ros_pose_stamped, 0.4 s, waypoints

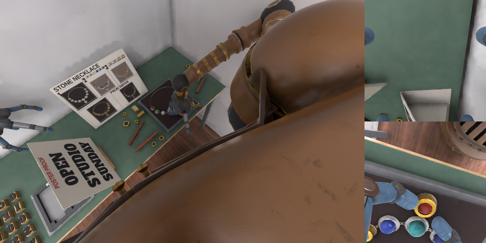R 400 -276 42, 0 0 -100, 35 94 0, 35, tips 0 -27 163, 143 0 160, 0 27 163, -145 0 159. L 737 417 168, 2 -20 -98, 68 72 -13, 190, tips 0 105 179, 105 0 179, 0 -105 179, -105 0 179. Base. Camera 83 -36 811, 31 -25 -92, -61 -79 0
right_pose: {position: {x: 0.3997, y: -0.2759, z: 0.0416}, orientation: {x: -0.177, y: -0.984, z: 0.000, w: 0.002}}
right_gripper: {position: 0.0346}
right_thumb: {thumb_x: 0.0000, thumb_y: -0.0270, thumb_z: 0.1627}
right_index: {index_x: 0.1433, index_y: -0.0001, index_z: 0.1601}
right_middle: {middle_x: -0.0001, middle_y: 0.0272, middle_z: 0.1629}
right_ring: {ring_x: -0.1448, ring_y: 0.0000, ring_z: 0.1587}
left_pose: {position: {x: 0.7373, y: 0.4175, z: 0.1676}, orientation: {x: 0.364, y: 0.926, z: -0.091, w: 0.048}}
left_gripper: {position: 0.1903}
left_thumb: {thumb_x: 0.0000, thumb_y: 0.1050, thumb_z: 0.1790}
left_index: {index_x: 0.1049, index_y: 0.0000, index_z: 0.1788}
left_middle: {middle_x: 0.0000, middle_y: -0.1049, middle_z: 0.1788}
left_ring: {ring_x: -0.1049, ring_y: 0.0000, ring_z: 0.1788}
base: {forward: 0.0000, left: 0.0000, turn_left: 0.000}

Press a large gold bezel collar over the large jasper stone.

right_pose: {position: {x: 0.3996, y: -0.2758, z: 0.0416}, orientation: {x: -0.176, y: -0.984, z: 0.000, w: 0.002}}
right_gripper: {position: 0.0064}
right_thumb: {thumb_x: 0.0000, thumb_y: -0.0114, thumb_z: 0.1578}
right_index: {index_x: 0.1432, index_y: -0.0001, index_z: 0.1591}
right_middle: {middle_x: 0.0001, middle_y: 0.0074, middle_z: 0.1553}
right_ring: {ring_x: -0.1415, ring_y: 0.0000, ring_z: 0.1618}
left_pose: {position: {x: 0.7374, y: 0.4173, z: 0.1676}, orientation: {x: 0.364, y: 0.926, z: -0.091, w: 0.047}}
left_gripper: {position: 0.1901}
left_thumb: {thumb_x: 0.0000, thumb_y: 0.1051, thumb_z: 0.1790}
left_index: {index_x: 0.1048, index_y: 0.0000, index_z: 0.1793}
left_middle: {middle_x: 0.0000, middle_y: -0.1048, middle_z: 0.1793}
left_ring: {ring_x: -0.1048, ring_y: 0.0000, ring_z: 0.1793}
base: {forward: 0.0000, left: 0.0001, turn_left: 0.000}
